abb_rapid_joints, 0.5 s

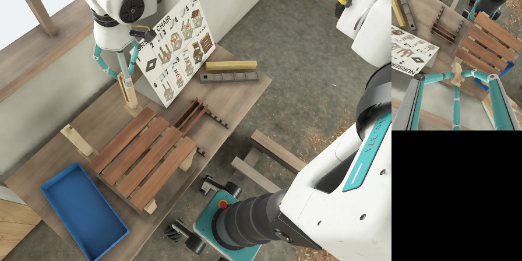R joints 77 29 -81 108 80 -94 -12, 542 -32 370, 0 2 -100, 0 100 2, 23, tips 0 -15 198, 17 10 199, -17 10 199. Torso joints 470. Base. Camera 176 205 966, 18 -36 -92, -79 -60 8
MoveAbsJ [77.1,28.9,-81.4,107.8,79.8,-94.3,-12.4], vmax, fine, tool0;
g_MoveTo 23.0;
Set_thumb [0.0,-15.1,198.0];
Set_index [16.7,9.7,199.0];
Set_middle [-16.8,9.7,198.8];
Set_torso [470.0];
Set_base [0.0,0.0,0.0];

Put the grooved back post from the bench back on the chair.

MoveAbsJ [75.9,29.0,-82.2,107.4,78.4,-93.2,-12.8], vmax, fine, tool0;
g_MoveTo 7.7;
Set_thumb [0.0,-11.5,197.0];
Set_index [-1.3,5.5,193.0];
Set_middle [1.1,5.5,192.8];
